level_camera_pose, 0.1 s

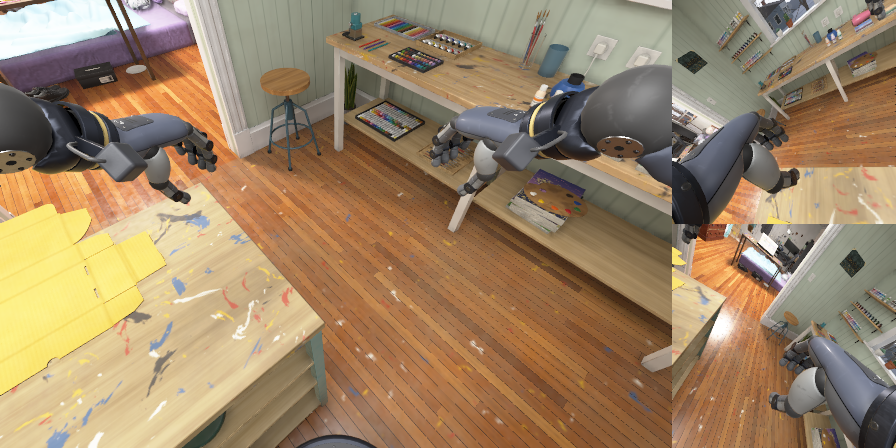R 173 313 361, -10 98 18, -44 -21 87, 44, tips 15 17 124, 21 77 125, 4 77 125, -13 78 122, -28 79 109. L -206 314 347, 8 98 19, -38 21 -90, 45, tips 15 -17 124, 21 -77 125, 4 -77 126, -12 -77 122, -27 -80 109. Base. Head -2 50. Camera 669, 0 77 64, 100 0 0
R543578340490598518456479587044t500500500i500500500m500500500r500500500l500500500 L448578337508598519462521410045t500500500i500500500m500500500r500500500l500500500 B500500500 E500500

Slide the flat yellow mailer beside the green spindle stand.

R543578340490598518456479587045m500499500r500499500 Lt499500500i500500501m500500499 B500500573 E499500
